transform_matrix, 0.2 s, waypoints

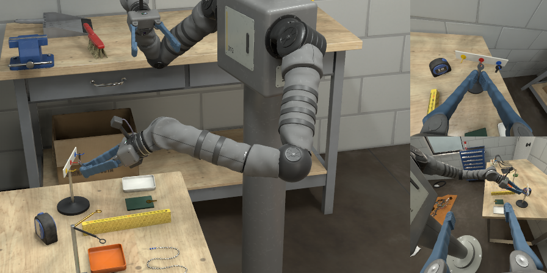R 328 -123 323, 9 90 -42, 100 -8 4, 124. L 659 157 121, 76 -45 -47, -51 -86 0, 4. Camera 1079 1748 1023, -39 -80 -45, -90 45 -1
right matrix: -0.003 0.996 0.087 0.328 0.424 -0.077 0.902 -0.123 0.905 0.040 -0.423 0.323; gripper: 0.124
left matrix: 0.403 -0.510 0.760 0.659 -0.237 -0.860 -0.451 0.157 0.884 0.002 -0.467 0.121; gripper: 0.004

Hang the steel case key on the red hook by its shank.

right matrix: -0.003 0.996 0.087 0.328 0.424 -0.077 0.902 -0.123 0.906 0.039 -0.422 0.323
left matrix: 0.401 -0.510 0.761 0.663 -0.236 -0.860 -0.452 0.155 0.885 0.002 -0.465 0.118; gripper: 0.000
